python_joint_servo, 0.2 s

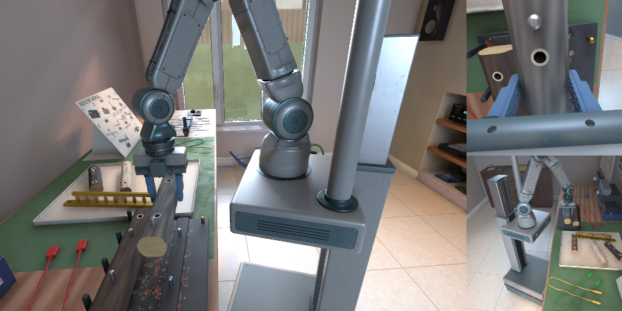R joints -26 17 17 134 -11 30 123, 323 230 129, 1 -1 -100, -95 -32 0, 54. Torso joints 513. Base. Camera 30 674 461, 24 -88 -41, -97 -26 -2
arm.servo_j([-0.458, 0.294, 0.294, 2.339, -0.184, 0.527, 2.147])
arm.gripper.move(0.054)
torso.move(0.513)
base.move(0.000, 0.000, 0.000)

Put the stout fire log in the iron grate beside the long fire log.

arm.servo_j([-0.603, 0.344, 0.292, 2.325, -0.207, 0.492, 2.302])
arm.gripper.move(0.043)
